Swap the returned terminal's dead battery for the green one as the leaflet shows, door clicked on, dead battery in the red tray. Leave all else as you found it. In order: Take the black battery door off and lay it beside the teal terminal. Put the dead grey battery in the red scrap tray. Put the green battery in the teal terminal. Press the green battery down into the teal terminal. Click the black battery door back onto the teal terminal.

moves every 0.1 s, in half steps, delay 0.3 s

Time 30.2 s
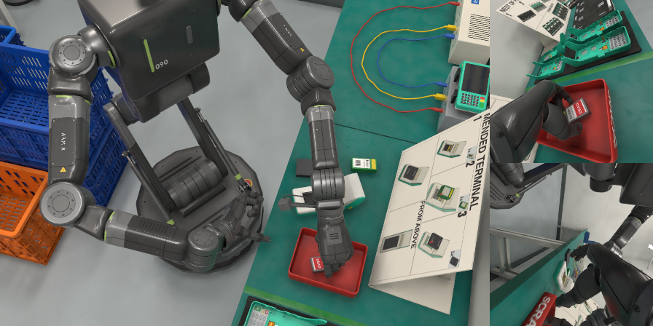C557 R499764383580558515482499598090t515494624i524600625m506599625r490540566l479539559e395719372 L537775359500600499484501599030t515484624i515423625m506456574r491460564l478461559e532724462

L501498503
hold
R500498504 L502498505
hold
R501498503 L501498503
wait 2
L499482502t500502500i500497500
L500464504
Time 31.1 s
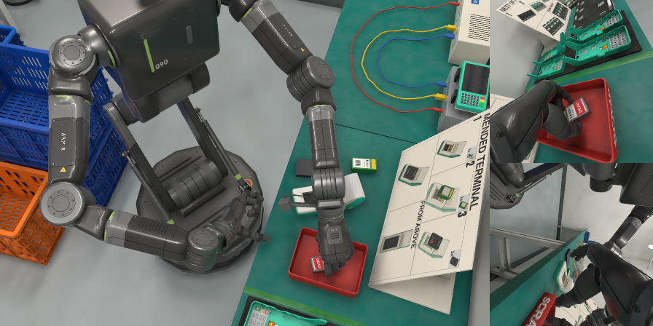C557 R499764383580558515482499598090t515494624i524600625m506599625r490540566l479539559e395719372 L537776359500600499484501599030t515484624i515423625m506456574r491460565l479461560e532724462

L501440507
L504426514e526470507
L514430536501504498500
L528448561499506497500
L538474588499508497500
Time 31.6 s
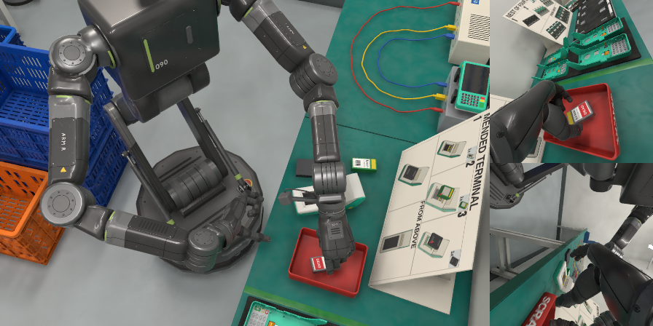C557 R499764383580558515482499598090t515494624i524600625m506599625r490540566l479539559e395719372 L537767359501600498485502599033t515486624i515420625m506456574r491460565l479461560e534722463

L544490602501510498500
L545498608502512497500
L545500608502512497500
L545500608502512497500
L547500609501510498500e533492605
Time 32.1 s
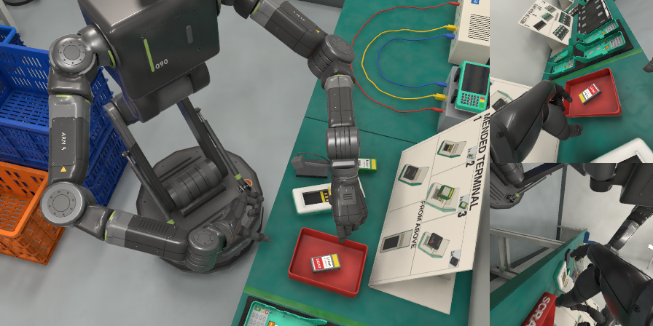C557 R499764383580558515482499598090t515494624i524600625m506599625r490540566l479539559e395719372 L548759380504600498492502600033t515486624i515420625m506456574r491460565l479461560e549722483

L547500609499510497500
L545498608500510496500
L543502607502512497500
L544510605502512497500
L542522597501510498500
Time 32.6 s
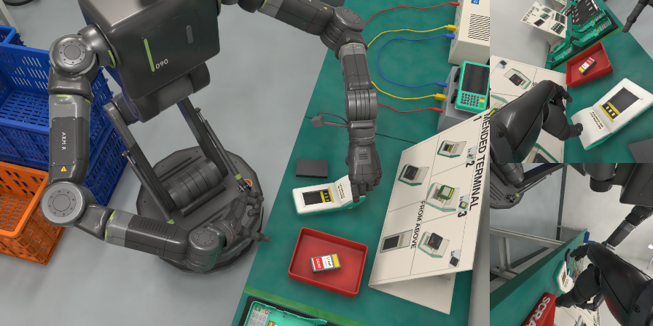C557 R499764383580558515482499598090t515494624i524600625m506599625r490540566l479539559e395719372 L559759404507600497500503600033t515486624i515420625m506456574r491460565l479461560e557721504

L537528589501508498500
L526526565501506498500
L516518541501504498500
L506508517
L502502505
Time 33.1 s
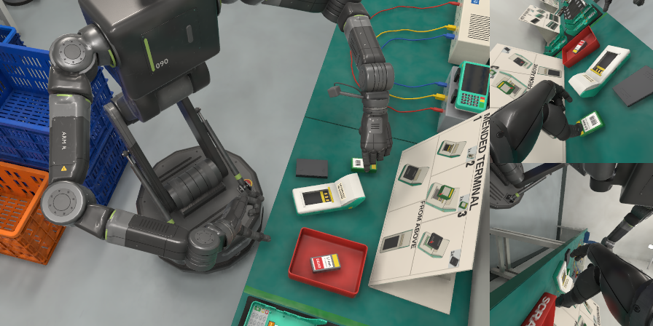C557 R499764383580558515482499598090t515494624i524600625m506599625r490540566l479539559e395719372 L571763428510600497509502600033t515486624i515420625m506456574r491460565l479461560e558717528

L499500502
hold
hold
L497496501
hold
hold
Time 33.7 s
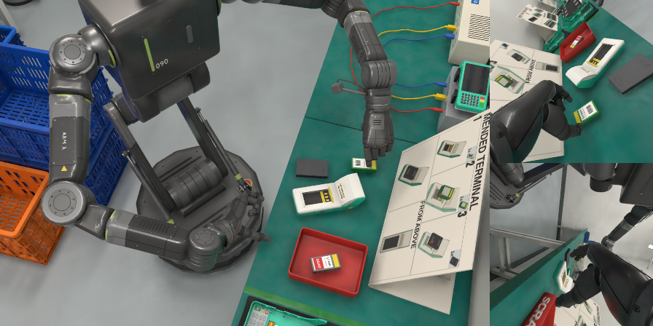C557 R499764383580558515482499598090t515494624i524600625m506599625r490540566l479539559e395719372 L572766432510599498510501599033t515486624i515420625m506456574r491460565l479461560e558716533

hold
L497496498
hold
hold
L497498501
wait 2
L496510500i500501500
L494524499
L492540498
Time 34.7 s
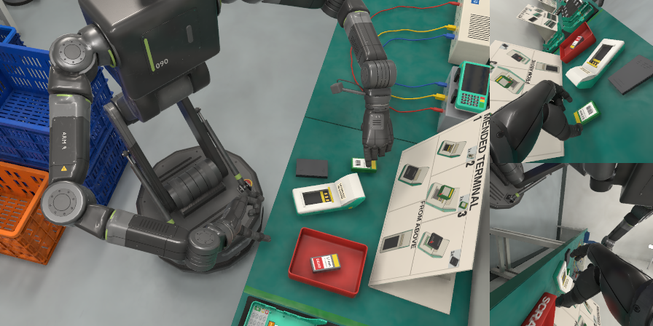C557 R499764383580558515482499598090t515494624i524600625m506599625r490540566l479539559e395719372 L572766431510599497510501599033t515486624i515420625m506456574r491460565l479461560e558716532

L494548499t500497500i500502500
L496542500i500503500
L497528501t501492500i501508500m500500498r500500499l500500498
L499510502498500499500t500499500i500501500m500500501r500500501l501500500
Lm500500501
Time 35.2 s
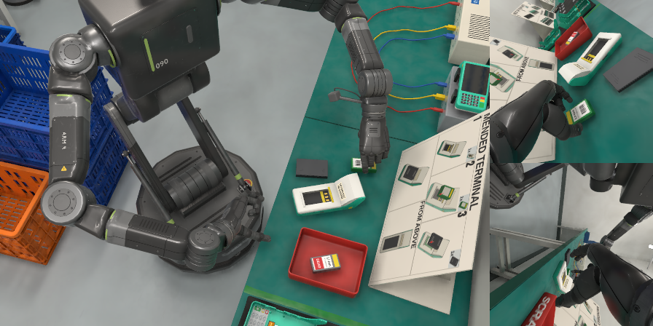C557 R499764383580558515482499598090t515494624i524600625m506599625r490540566l479539559e395719372 L571774431510599498510501599031t515485624i515422625m506456574r491460565l479461560e557719532

Lm500500501l500500501
Lt500498500i500503500
Lt500496500i500504500
Lt500495500i500505500
Li500504500
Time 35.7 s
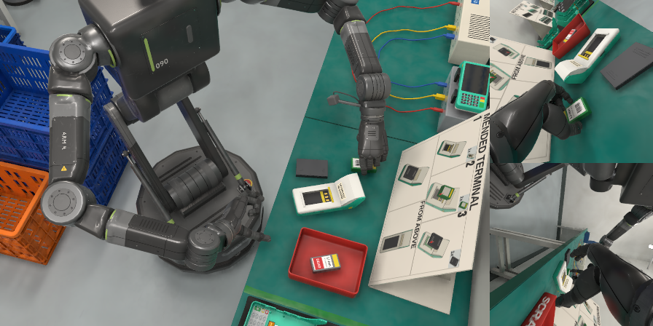C557 R499764383580558515482499598090t515494624i524600625m506599625r490540566l479539559e395719372 L571777431510599497510502599028t515483624i515424625m506456574r491460566l479461560e556720532

Lt500497500i500504500
Lt500499500i500502500
Lt501494499i501507499m500500498r499500498l500500499
Lt501489498i501512497m500500497r500500497l501500497
Lt501487498i502514497m500500497r500500497
Lt501486497i502514497m500500497r500500497l501499497
Lm500500497r500500497
Li501514497m500500497r500500497l500500498
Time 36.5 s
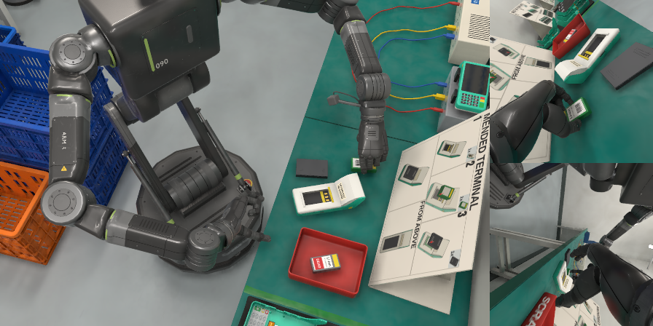C557 R499764383580558515482499598090t515494624i524600625m506599625r490540566l479539559e395719372 L571777431510599497510502599020t515478624i515429625m506456572r490460565l479461559e556720532

Lm500500497r500500497l500500498
hold
L498490499m500500497r500499497l500499498
L498478499
L497456498m500500497l500499498
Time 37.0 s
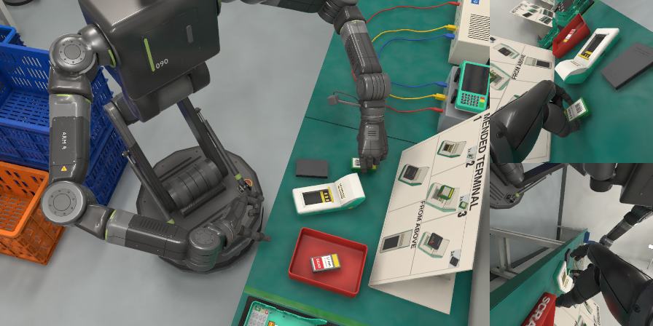C557 R499764383580558515482499598090t515494624i524600625m506599625r490540566l479539559e395719372 L571777431510599497510502599019t515477624i515430625m506456567r490460560l479460554e556720532

L492432498m500499498r499499499e511472501
L480422487500496500500
L463434472500492500500
L443458454500488500500r500499499l500499499
L425478437500484500500
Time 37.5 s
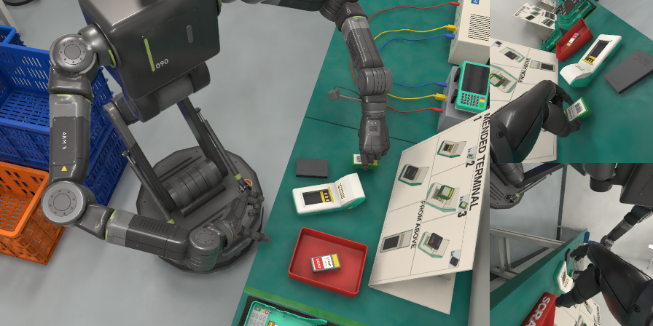C557 R499764383580558515482499598090t515494624i524600625m506599625r490540566l479539559e395719372 L571769431510599497510502599020t515477624i515429625m506456563r490459557l478459552e557717532

L415492427500482500500
R497498501 L410496424500480500500
L414502429500482500500
L419514436498482499500
L440522452498486499500
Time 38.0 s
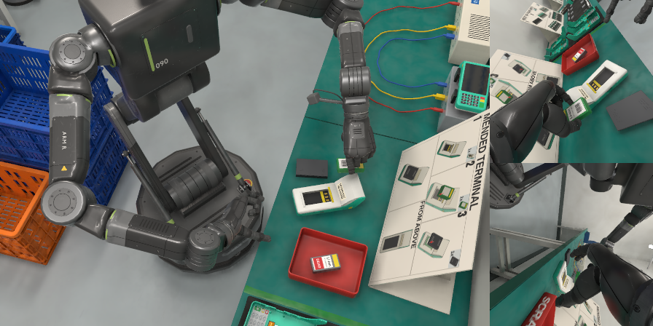C557 R499764383580558515482499598090t515494624i524600625m506599625r490540566l479539559e395719372 L556760419510599498499502600020t515477624i515430625m506455563r490458556l478458551e558720521

L461526471500492500500
L482518487
L492510498
L499500502498500499500
hold
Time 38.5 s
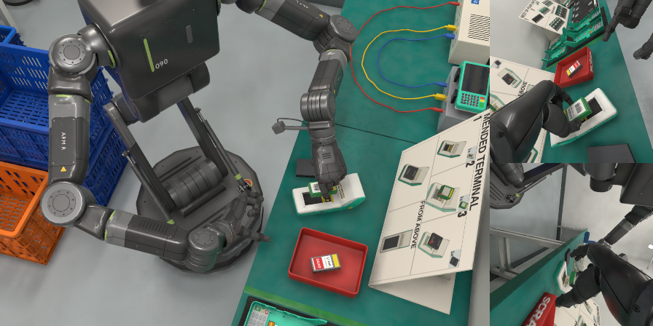C557 R499764383580558515482499598090t515494624i524600625m506599625r490540566l479539559e395719372 L538764405510599499486502599020t515477624i515430625m506455563r490458556l478458551e552729504

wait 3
L499498502
L501498503
hold
L499498502
hold
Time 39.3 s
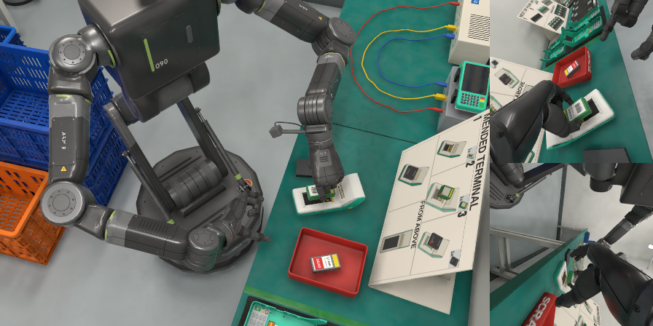C557 R499764383580558515482499598090t515494624i524600625m506599625r490540566l479539559e395719372 L538766405511599499486503599020t515477624i515430625m506455563r490458556l478458551e552730504

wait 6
L493502501494500503500
L489506499488500505500
L488512500487500507500
L493512501488500505500
L496512500e499504511
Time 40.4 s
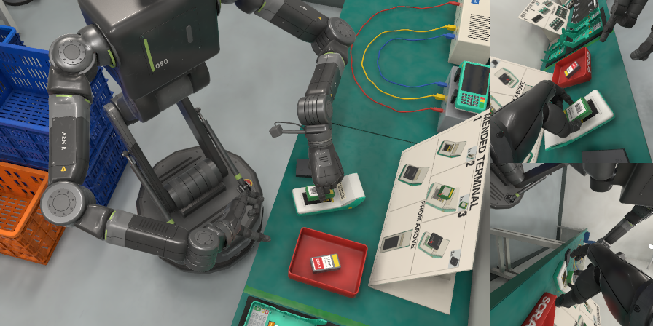C557 R499764383580558515482499598090t515494624i524600625m506599625r490540566l479539559e395719372 L537767404509600497485505599020t515477624i515430625m506455563r490458556l478458551e552730505

L497508501
L503504504
L505502507502500501500
L503502506508500498500
L499504502513500493500
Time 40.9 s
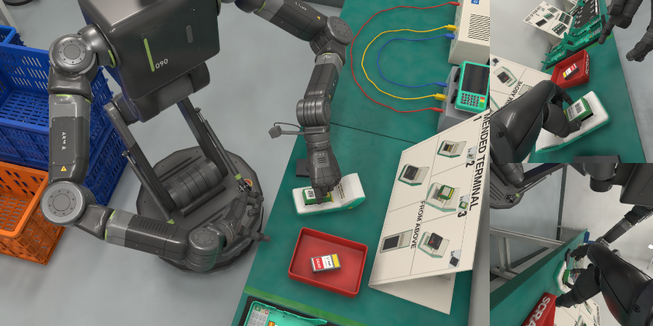C557 R499764383580558515482499598090t515494624i524600625m506599625r490540566l479539559e395719372 L536770404506599490485510598020t515477624i515430625m506455563r490458556l478458551e551732508

L497506498512500491500t499487497r500499500
L496506495509500491500
hold
hold
hold
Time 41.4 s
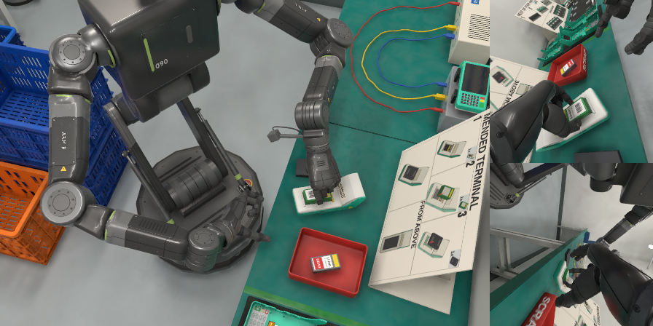C557 R499764383580558515482499598090t515494624i524600625m506599625r490540566l479539559e395719372 L536772404511599498486503599020t515477624i515429625m506455563r490457556l478458551e551732504

hold
Lt500490498i501511498
Lt500496499i500504499
Lt500501500i500499500
Lt500501500i500499500
Lt500502500i500498500
Lt500502500i500498500
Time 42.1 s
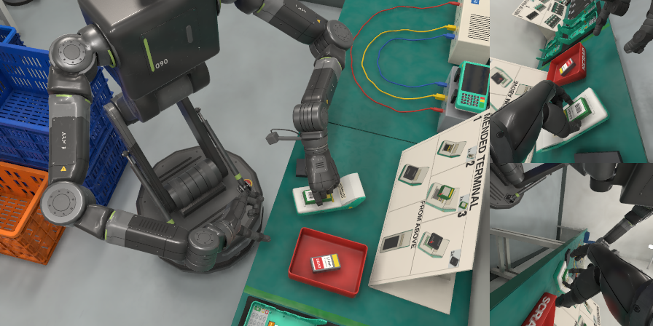C557 R499764383580558515482499598090t515494624i524600625m506599625r490540566l479539559e395719372 L536772404512599499486503599021t515478624i515429625m506455563r490457556l478458551e550732504

Lt500505500i500495500m500500502r500501501l500501501
Lm500501506r500500503
Lt500502500m500502507r500501504l500501504
Lm500501507r500502507l501503505
L499496502m500500505l501502505
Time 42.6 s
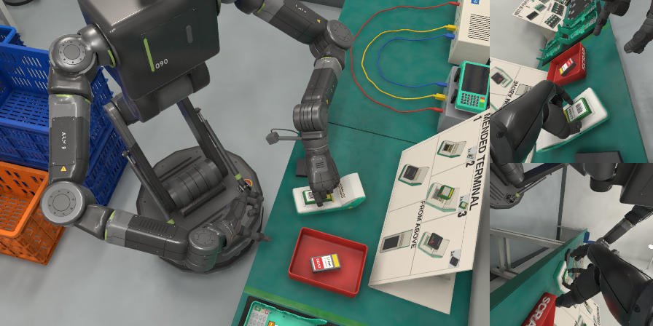C557 R499764383580558515482499598090t515494624i524600625m506599625r490540566l479539559e395719372 L536772404512599499486503599028t515482624i515424625m506456564r490458557l478458551e550732504

L499488502r500501505l501501504
L498480503r500500502
L496478511502498501500m500500501r500500502l500500502
L494482522r500500501
L493490533
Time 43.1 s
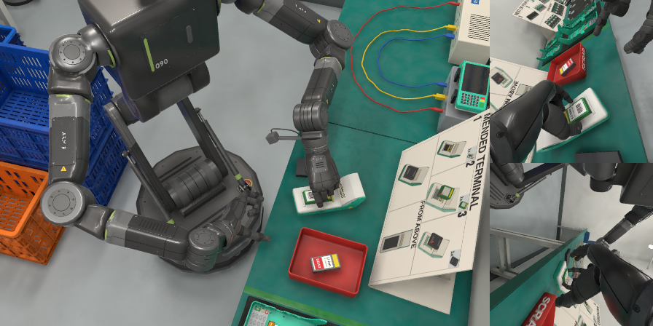C557 R499764383580558515482499598090t515494624i524600625m506599625r490540566l479539559e395719372 L536771404512599499486503599029t515483624i515423625m506457573r490460565l479461558e551731504

L492498539501498503500
L493506528
L496512516
L497514505
L499512502
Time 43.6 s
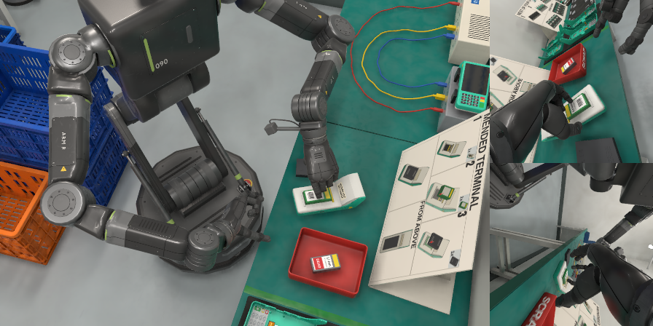C557 R499764383580558515482499598090t515494624i524600625m506599625r490540566l479539559e395719372 L535768410511599500484502599029t515483624i515423625m506457574r490460566l478461559e552730508

L499512502
Li501500500
hold
hold
L498498503t501506501i501493501
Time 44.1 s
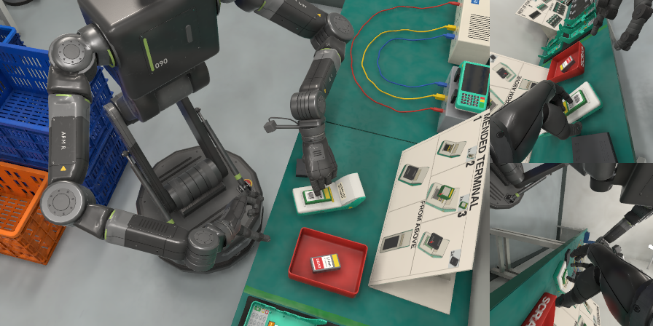C557 R499764383580558515482499598090t515494624i524600625m506599625r490540566l479539559e395719372 L535770412510599499484503599028t515483624i514423625m506457574r490460566l478461559e552731510

L499486506504502500500t500510501i501486501
L498472512503506495500t500509500i501486500
L497462526501510489500i500494500
L493470544502518480500i499501500
L494484561503524474500i499503500
L494502568502528471500
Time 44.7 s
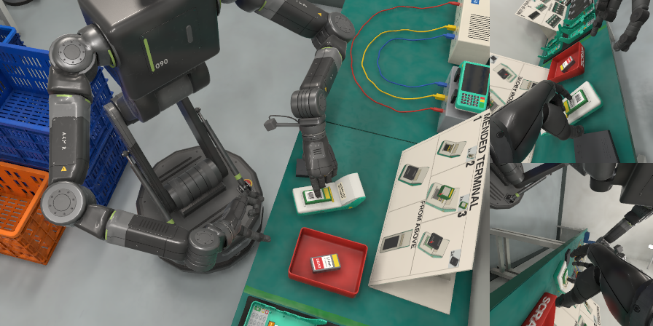C557 R499764383580558515482499598090t515494624i524600625m506599625r490540566l479539559e395719372 L535767413512599500486502599043t515492625i516411626m506457574r490460566l478461559e552730510

L494516563502526476500
L494520547501518482500
L496518528501510489500
L498510512501506494500
L498504503
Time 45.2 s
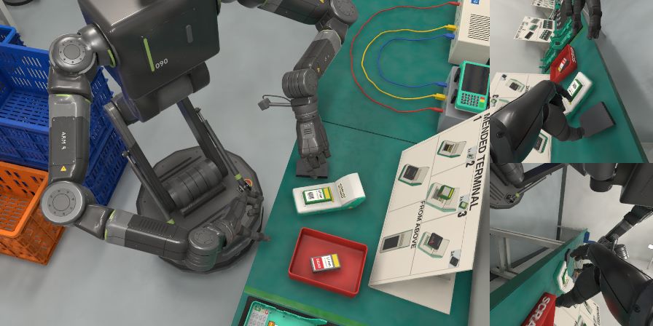C557 R499764383580558515482499598090t515494624i524600625m506599625r490540566l479539559e395719372 L535766428533594496507502600044t515494624i515412626m506457574r490460566l478461559e555725525

hold
hold
hold
L499510502
L496522503499498502500
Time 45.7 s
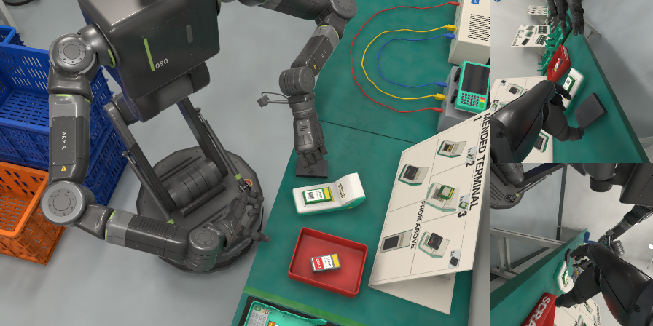C557 R499764383580558515482499598090t515494624i524600625m506599625r490540566l479539559e395719373 L535768430536593495511501599044t515494624i515412626m506457574r490460566l478461559e555725527

L496538503e495510504
L497544501t500497500i500502500
L499538502
L499524502t501492500i501507500m500500498r500500498l501500499
L499510502t500499500i500501500m500499500r499500500l501500500
Lm500500501r500500501
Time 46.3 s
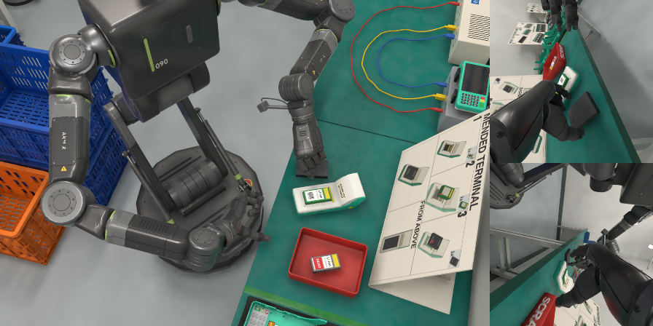C557 R499764383580558515482499598090t515494624i524600625m506599625r490540566l479539559e395719372 L534776430535593495510501599042t515492624i515414626m506457574r490460566l478461559e553728528

Lm500500501r500500501l500500501
Lt500498500i500503500
Lt500495500i500504500
Li500504500
Lt500496500i500505500
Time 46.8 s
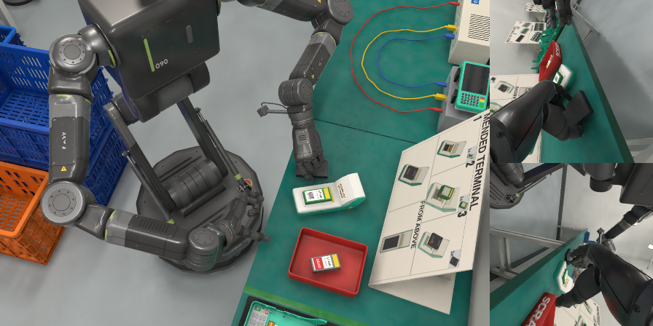C557 R499764383580558515482499598090t515494624i524600625m506599625r490540566l479539559e395719372 L534778430535593495510502599040t515490624i515415626m506457574r490460566l479461560e553728528

Lt500496500i500505500
Lt500499500i500502500
Lt501493499i501507499m500500498r500500498l500500498
Lt501487498i501512498m500500497r500500497l501500497
Lt501486498i501513498m500500497r500500497
Lt501484498i501515498m500500497r500500497l501499497
Lm500500497r500500497
Lm500500497r500500497l500500498
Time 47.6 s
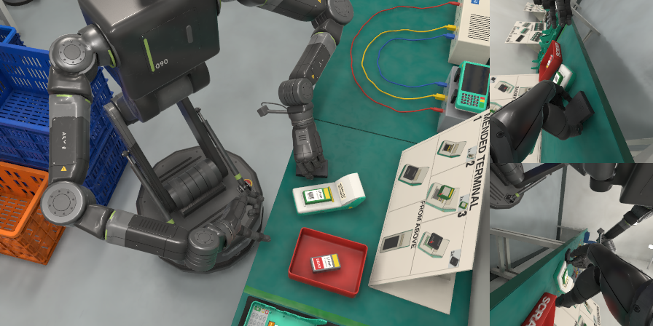C557 R499764383580558515482499598090t515494624i524600625m506599625r490540566l479539559e395719372 L534778430535593495510502599032t515486624i515421625m506457572r490460565l479461558e553728528

Lm500500497r500500497l500500498
hold
L499492502m500500497r500499497l500499498
L499482502
L498466499
L497446496m500499498r500499499l500499499
L502438485500496500500
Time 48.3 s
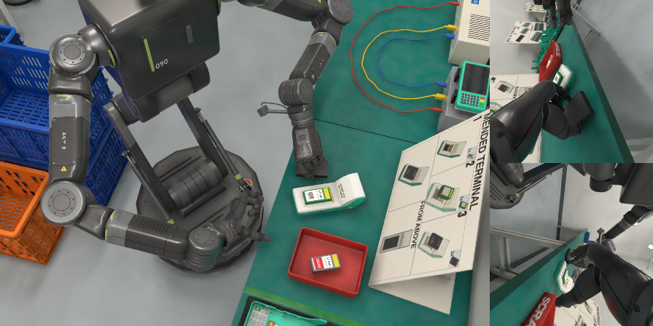C557 R499764383580558515482499598090t515494624i524600625m506599625r490540566l479539559e395719372 L534778430535593495510502599031t515485624i515421625m506456565r490459558l479460553e553728528

L507444467500490500500
L509458443500484500500t500485498i502515498m500499499r499499499l500499499
L513476420500478500500
L515492412500476500500
L514500418500476500500e483516408
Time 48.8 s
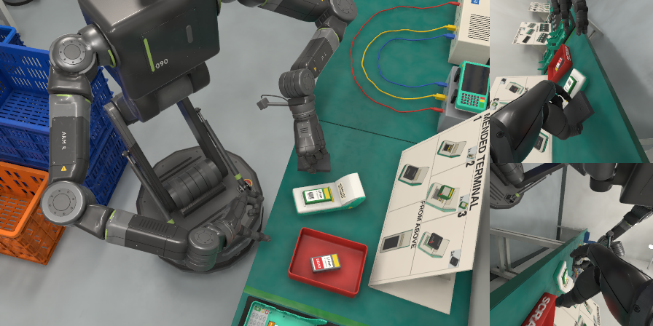C557 R499764383580558515482499598090t515494624i524600625m506599625r490540566l479539559e395719372 L535765426535593496506502600032t515485624i515421625m506455563r490458557l478459551e555726519

L510504437500482500500e485508429
L507506458498488499500
L505506480
L501502494
hold
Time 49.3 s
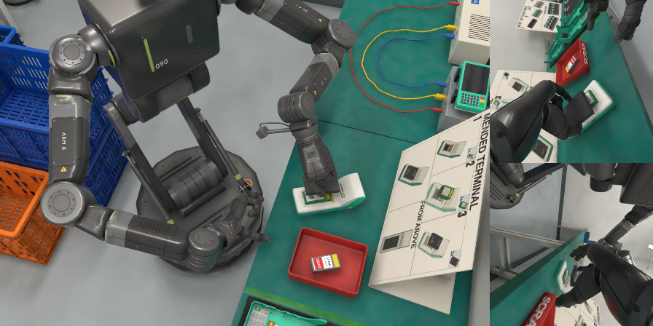C557 R499764383580558515482499598090t515494624i524600625m506599625r490540566l479539559e395719372 L538764407535594503488501599032t514485624i515421625m506455562r490458556l478458551e551730501

hold
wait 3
Lt502485498
hold
L499500502500498500500
L493506501
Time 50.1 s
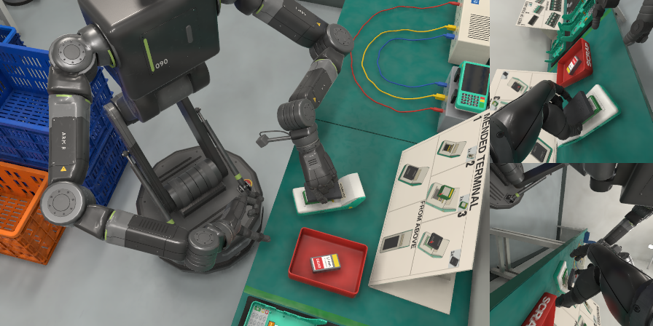C557 R499764383580558515482499598090t515494624i524600625m506599625r490540566l479539559e395719372 L538765404535594503486502599032t514485624i515421625m506455562r490458556l478458551e550731499

L484512500501498498500
L482518499501498498500
L487520499
L493518501500498500500
L496514503
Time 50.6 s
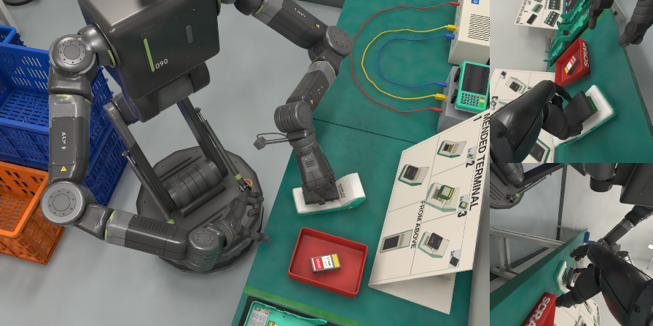C557 R499764383580558515482499598090t515494624i524600625m506599625r490540566l479539559e395719372 L537768404536593504485501599032t515485624i515421625m506455562r490458556l478458551e549732498

L499508502
L499506502
hold
hold
hold
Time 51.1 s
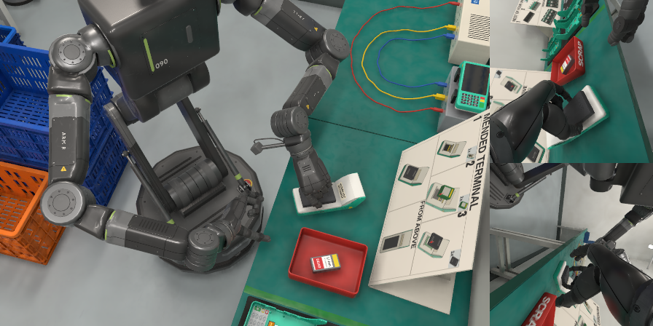C557 R499764383580558515482499598090t515494624i524600625m506599625r490540566l479539559e395719372 L535772404536593505484501599032t515485624i515421625m506455562r490458556l478458551e547734498

Lt502483498i501516498
L499498502t502487498i501513498
Lt500496500i500504500
Lt500501500i500499500
Lt500501500
Lt500502500i500498500
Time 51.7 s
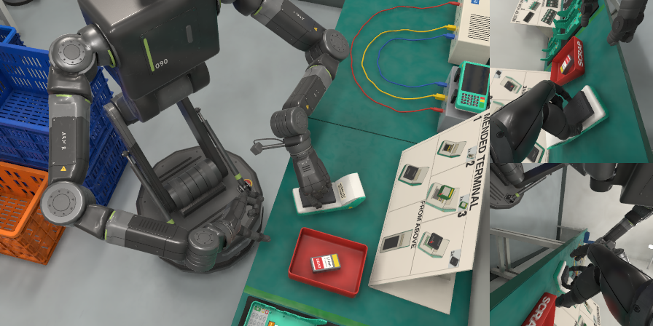C557 R499764383580558515482499598090t515494624i524600625m506599625r490540566l479539559e395719372 L535772404536593505484501599033t514486624i515421625m506455562r490458556l478458551e547734498

Lt500502500i500498500
Lt501505500i501495500m500501502r500501501l500501501
Li501496500m500501505r500503503l500500503
Li500498500m500500506r500501506l500501504
Lm500500506r500501505l501502506
L499496502m500500506
L499486502m500501505r500500502l500500502
L500476504r500500502l500500502
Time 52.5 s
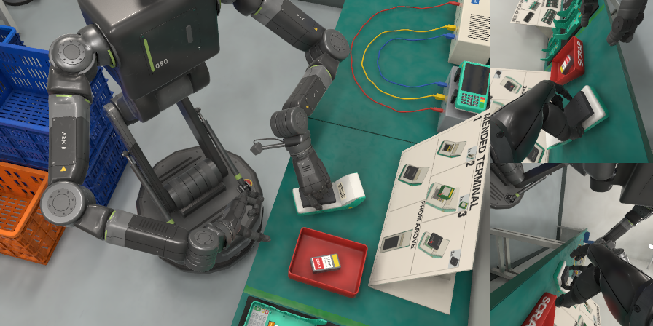C557 R499764383580558515482499598090t515494624i524600625m506599625r490540566l479539559e395719372 L535772404536593505484501599041t515492624i515415625m506456567r490460559l478458554e547734498

L498474515r500500502
L494480527500502500500r500500502
L490488543r500500502l501501501
L490496550
L493506537
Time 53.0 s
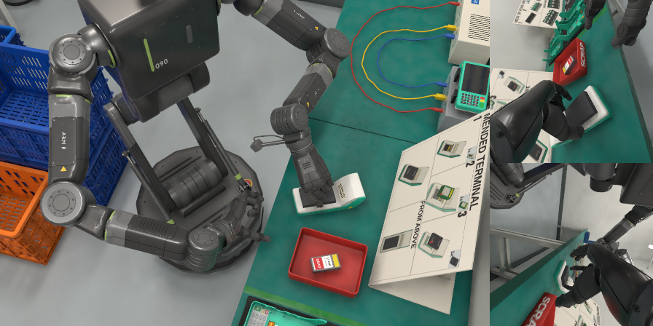C557 R499764383580558515482499598090t515494624i524600625m506599625r490540566l479539559e395719372 L535768406536593505484501599042t515492624i515415625m506456574r490460565l478460559e549733499

L495514520
L498516508501500498500
L499512502
L499500502
L501490498502500501500
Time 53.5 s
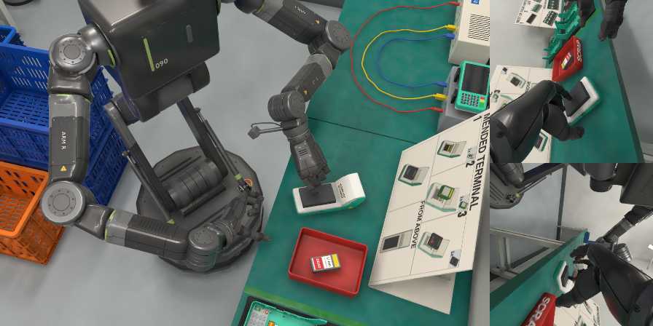C557 R499764383580558515482499598090t515494624i524600625m506599625r490540566l479539559e395719372 L534769414536593504485502599042t515492624i515415625m506456574r490460566l479461560e550734506

L506486481e504490477
L508488461502498501500e501490462
L508496454
L505506459500498500500
L502516476
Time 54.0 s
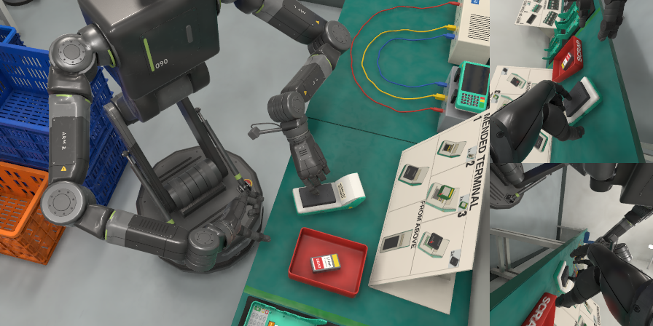C557 R499764383580558515482499598090t515494624i524600625m506599625r490540566l479539559e395719372 L535768411536593504485501599042t515492624i515415625m506456574r490460566l479461560e550732502

L502522492
L499518502
hold
hold
Lt500497500i500503500
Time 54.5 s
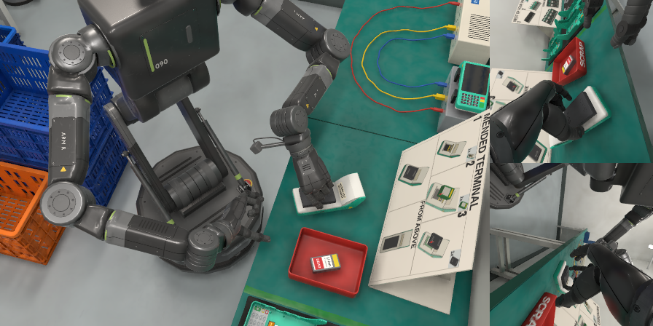C557 R499764383580558515482499598090t515494624i524600625m506599625r490540566l479539559e395719372 L535771404536593505483501599042t515492624i515415625m506456574r490460566l479461560e548734497

Lt500495500i500505500
Li500505500
Lt500496500i500505500
Lt500496500i500501500
hold
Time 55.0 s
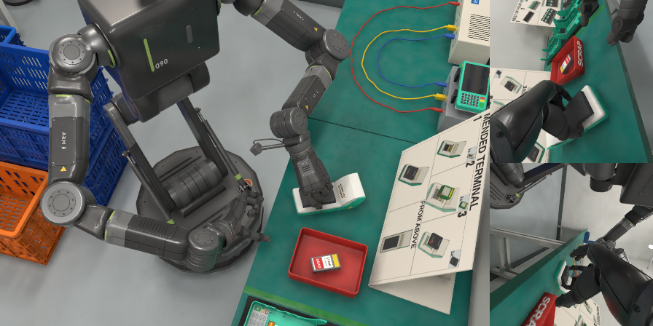C557 R499764383580558515482499598090t515494624i524600625m506599625r490540566l479539559e395719372 L535772404536593505483501599036t515489624i515418625m506456574r490460566l479461560e547734497

Lt500499500i500503500
L499496502t500493499i501510499m500500499r500499498l500500498
L500494500t501486498i502517498m500500497r500500497l501500497
L499492502t501484498i502518497r500500497
L499492502t501482498i502519497m500500497r500500497l501499497
L499492502i501518497m500500497r500500497
Lt501482497m500500497r500500497l500500498
Lm500500497r500500497l500500498
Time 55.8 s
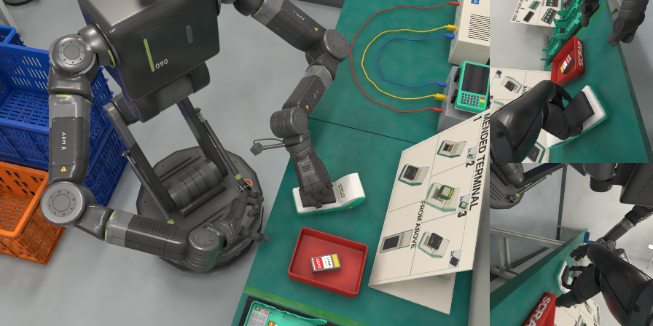C557 R499764383580558515482499598090t515494624i524600625m506599625r490540566l479539559e395719372 L535771404536593505483501599031t515485624i516422625m506456571r490460563l479461557e548734497

hold
Lm500500497r500499497l500499498
L499498502
L499502502m500500497l500499498
L499504502t501491499i501509499m500500499l500500499
Lt500501500i500501500m500500502r500501501l500501501
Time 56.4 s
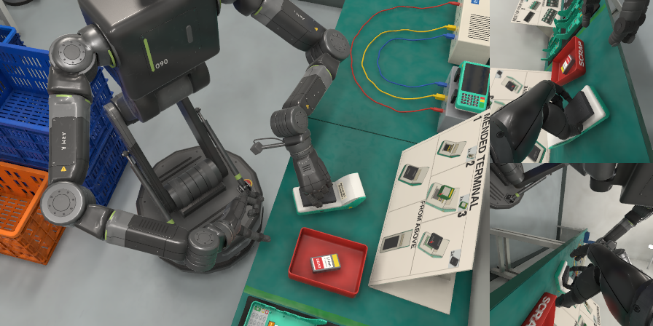C557 R499764383580558515482499598090t515494624i524600625m506599625r490540566l479539559e395719372 L535771404536593505483501599031t515485624i515422625m506456565r490459558l479460553e548734497

Li500499500m500500502
Lt500501500i500499500r500500501
Lt500502500i500498500
Lt500503500i500497500
Lt500506500i500494500m500500503r500500502l501500502
Lm500500506r500500504l501500504
Lt500503500m500500506r500501504l501501503
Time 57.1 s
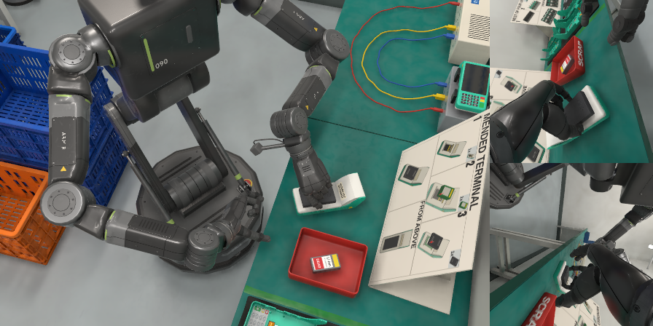C557 R499764383580558515482499598090t515494624i524600625m506599625r490540566l479539559e395719372 L535772404536593505483501599036t515488624i515419625m506456566r490460558l478460553e547734497

Lm500500505r500500502l500501503
L499492502t500505500i500495500r500500502l500500502
L499482502t500505500i500494500r500500502l500500502
L496462503r500500502
L490442506r500500502l500500501
